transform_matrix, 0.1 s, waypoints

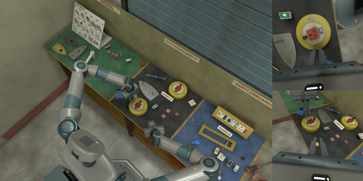R 517 28 133, 40 58 -71, 82 -57 -1, 12. L 572 291 56, 0 0 -100, -100 9 0, 12. Camera 105 -362 1657, 30 38 -88, 71 -70 -6
right matrix: 0.408 0.819 0.402 0.517 0.577 -0.573 0.582 0.028 0.707 -0.005 -0.707 0.133; gripper: 0.012
left matrix: -0.088 -0.996 -0.002 0.572 -0.996 0.088 -0.005 0.291 0.005 0.001 -1.000 0.056; gripper: 0.012

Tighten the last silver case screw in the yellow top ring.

right matrix: 0.420 0.812 0.405 0.517 0.574 -0.583 0.575 0.027 0.703 -0.009 -0.711 0.133
left matrix: 0.808 -0.589 0.001 0.566 -0.589 -0.808 -0.005 0.289 0.004 0.003 -1.000 0.056
